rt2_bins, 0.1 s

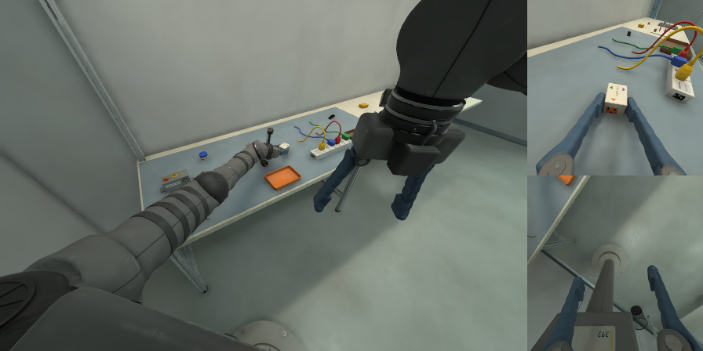R 327 -94 334, 0 0 -100, 14 -99 0, 124. L 903 128 26, 82 -34 -46, -38 -92 0, 39. Camera 100 21 589, 70 19 -69, 26 -97 0

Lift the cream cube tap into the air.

0 131 128 128 130 128 127 0 128 128 130 128 128 128 199
